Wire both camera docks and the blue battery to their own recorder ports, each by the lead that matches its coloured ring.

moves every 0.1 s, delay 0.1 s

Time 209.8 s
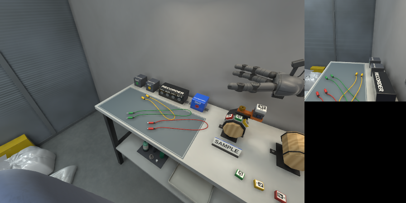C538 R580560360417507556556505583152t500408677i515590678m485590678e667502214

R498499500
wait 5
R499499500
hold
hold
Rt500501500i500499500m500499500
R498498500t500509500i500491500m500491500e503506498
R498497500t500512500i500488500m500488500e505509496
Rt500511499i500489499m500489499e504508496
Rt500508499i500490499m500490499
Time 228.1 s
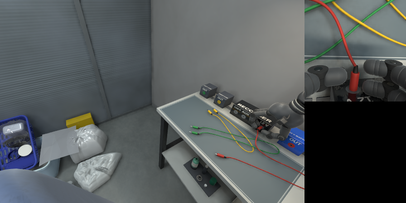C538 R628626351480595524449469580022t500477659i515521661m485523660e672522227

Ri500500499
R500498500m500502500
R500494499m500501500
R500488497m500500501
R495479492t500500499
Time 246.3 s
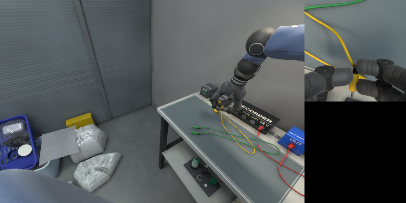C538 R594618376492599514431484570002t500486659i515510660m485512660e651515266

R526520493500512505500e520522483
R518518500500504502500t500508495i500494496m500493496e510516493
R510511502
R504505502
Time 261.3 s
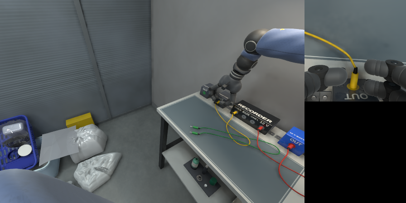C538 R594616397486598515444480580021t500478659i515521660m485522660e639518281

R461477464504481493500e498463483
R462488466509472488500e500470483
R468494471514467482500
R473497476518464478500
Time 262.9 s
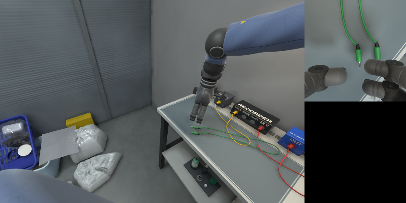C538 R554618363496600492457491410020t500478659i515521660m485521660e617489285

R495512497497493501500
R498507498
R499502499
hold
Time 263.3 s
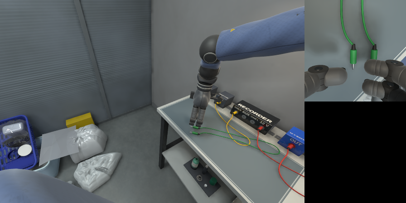C538 R553621362496599489463488408020t500478659i515521660m485521660e615491288

hold
R506510497500499500500
R512520495500498500500
R512524495500498500500
R507520497
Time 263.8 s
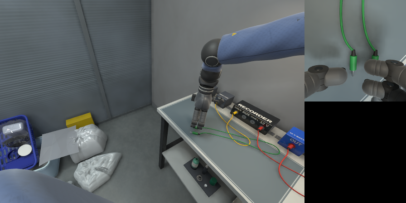C538 R556627361496599489465488407020t500478659i515521660m485521660e618494288

R503516498500499499500
R501510499
R499504500
hold
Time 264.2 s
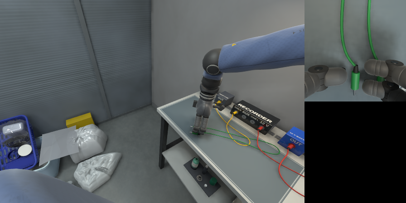C538 R558633360496599489466488407020t500478659i515521660m485521660e619497289

hold
hold
R498500499t500504500i500495500m500495500
R497500498
Rt500504500i500495500m500495500
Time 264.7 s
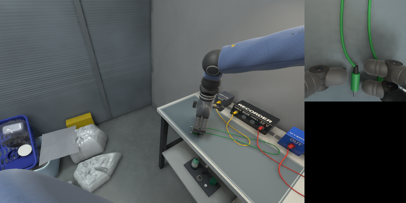C538 R558633360496599489466488407014t500481658i515518660m485517660e619497289

R498500499t500503500i500495500m500496500
Rt500503500i500495500m500496501
Rt500503500i500495500m500496501
Rt500504500i500495500m500499500
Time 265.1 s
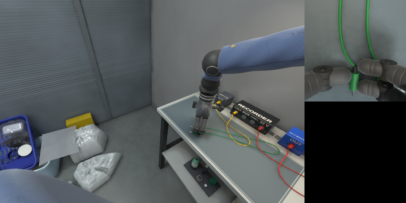C538 R557633360496599489466488407006t500484659i515512660m485513660e619498289

Rt500499500i500495500m500501500
Rt500502498i500498498m500497498
Ri500499498m500496498
Rt500503499
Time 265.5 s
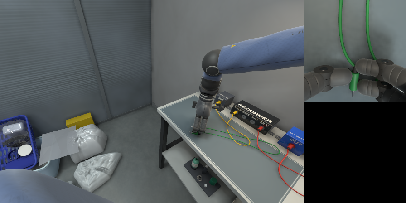C538 R557633360496599489466488407004t500485658i515510659m485513660e619498289

Rt500503499i500499500
Rm500497500
hold
hold
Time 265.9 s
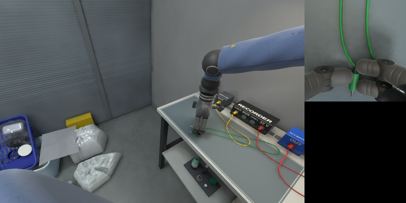C538 R557633360496599489466488407003t500485658i515510660m485512660e619497289

hold
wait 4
R499492500e498495498
R499483501501501500500e498490495
R499471506503508499500e502486490
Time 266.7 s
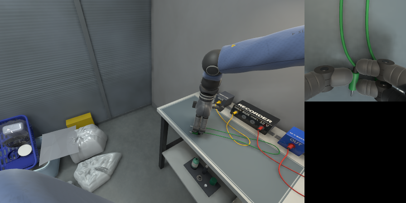C538 R557631360496599489465488407003t500485658i515510660m485512660e619495288

R500464511506516499500t500504498i500497499m500496498e508487486
R502468517514525499500e520494480
R503477520522531499500e529501476
R502485523528534501500t500506497i500496498m500495498e531508477
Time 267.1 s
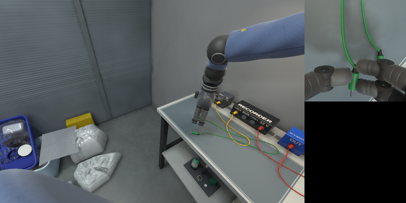C538 R558619366497600504442502419003t500485659i515510660m485511660e625492280

R502489524530534504500e527511481
R502492527528534507500
R503494530523535510500t500507496i500495497m500494497
R503497534515536514500
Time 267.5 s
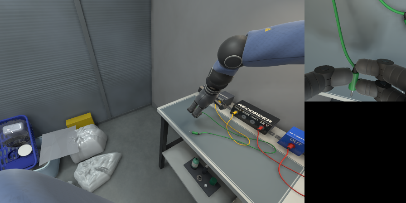C538 R560614377503591542410521461003t500485659i515510660m485511660e633496276

R505499536507536518500t500508496i500494497m500493497e504524512
R506500537499536520500e498524517
R506501536491534521500t500509495i500493497m500492496e494525521
R506502535485533521500
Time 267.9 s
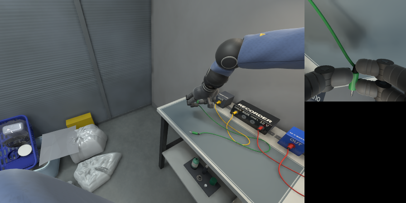C538 R563614392504589545401498513002t500485659i515510660m485511660e632506283

R507503535481533520500t500510494i500492496
R508505534481533519500m500491495
R509506535483533517500t500511493i500492495
R512510537488528512500
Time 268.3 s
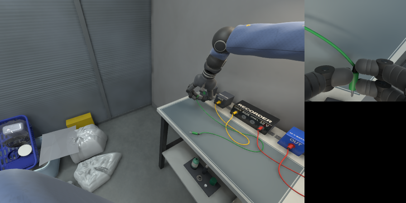C538 R566616406492597521423480561002t500485659i515509660m485511660e625518295

R513514539493522507500e472523527
R515517535498513503500t500512492i500491494m500489494
R515517528
R513514518t500513492i500490494
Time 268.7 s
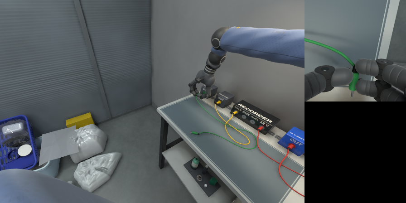C538 R573623421486598514445480581002t500485659i515509660m485511660e615526304

R508509509
R505503503t500514491m500488494
hold
Rt500515490i500489493m500487493
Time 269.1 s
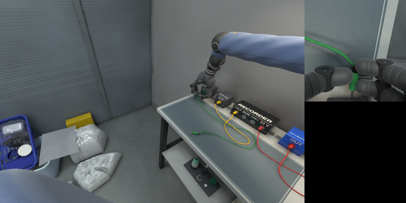C538 R576626424487598515444480581002t500486659i515509660m485511660e614528305

hold
hold
Rt500516489i500488492m500486492
R500499500500501500500
R504499503499502501500
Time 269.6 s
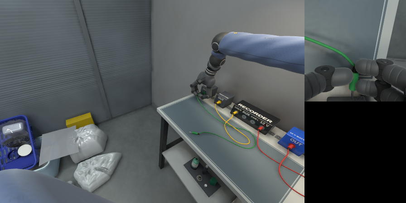C538 R576626424487598515444480581002t500486659i515509660m485511660e614528305

R507499505499502501500t500517488i500487492m500485491
R508499505499502501500
R506499504t500518487i500486491
R505499503
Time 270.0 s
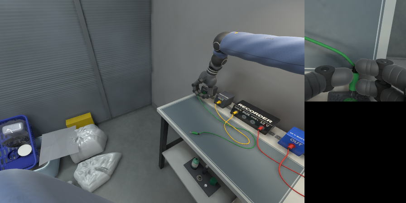C538 R579626427486598514447480582002t500486659i515509660m485511660e612529307

R504499503t500519487m500484491
R505498503
R504499502t500520486i500485490m500483490
hold
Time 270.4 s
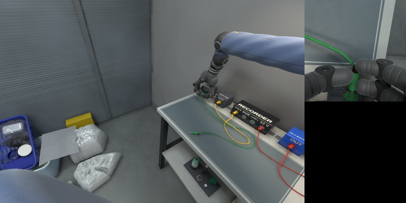C538 R581626428486598514447480582002t500486659i515509660m485511660e611529307

hold
Rt500521484i500484489m500482489
hold
R501498500
R503498501500499501500
R506498503499498501500
R508498504
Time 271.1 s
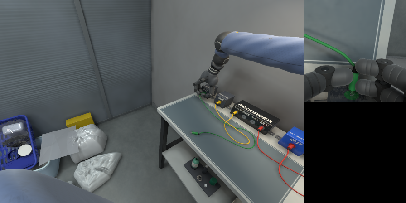C538 R582626428485598514446480582002t500486659i515509660m485511660e611530308

R507499504
R508499504
R509498504
R507498504i500483489
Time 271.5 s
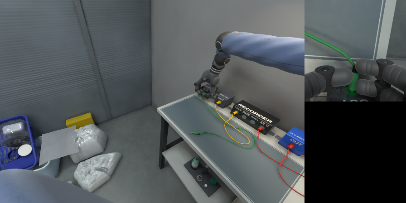C538 R584626429484598513446480582002t500486659i515509660m485511660e610530309

hold
hold
R502498500
R499498498
